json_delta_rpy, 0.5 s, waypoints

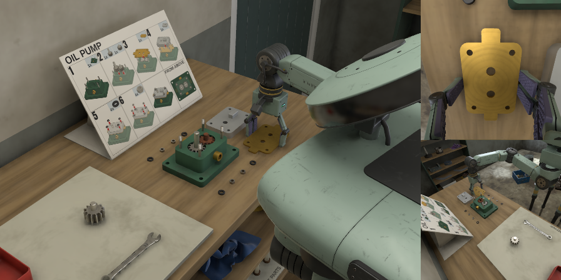R 640 -339 12, 0 0 -100, 98 22 0, 90. Base. Camera -154 598 848, 61 -55 -57, -67 -75 1

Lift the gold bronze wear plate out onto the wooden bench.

{"arm": {"position": {"x": 0.1, "y": -0.6, "z": 0.0}, "rotation": {"roll": -0.3, "pitch": 0.1, "yaw": 0.0}, "grip": 0.86}, "base": {"forward": -0.1, "left": -0.3, "turn_left": 0.0}}
